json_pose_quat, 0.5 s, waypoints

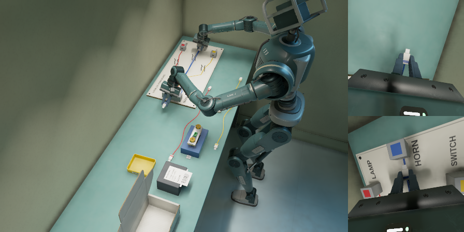R 602 -420 835, 17 -32 -93, -98 -3 -17, 15. L 587 230 869, 21 35 -91, 97 4 25, 15. Base. Camera 47 1396 2106, 27 -64 -72, -92 -39 0
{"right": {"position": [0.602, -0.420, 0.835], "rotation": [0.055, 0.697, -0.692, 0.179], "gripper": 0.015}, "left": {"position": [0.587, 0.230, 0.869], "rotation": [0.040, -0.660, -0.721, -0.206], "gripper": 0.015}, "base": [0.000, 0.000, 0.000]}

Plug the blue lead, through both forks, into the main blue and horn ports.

{"right": {"position": [0.602, -0.420, 0.836], "rotation": [0.066, 0.702, -0.688, 0.175], "gripper": 0.000}, "left": {"position": [0.583, 0.202, 0.872], "rotation": [0.036, -0.660, -0.720, -0.212], "gripper": 0.000}}
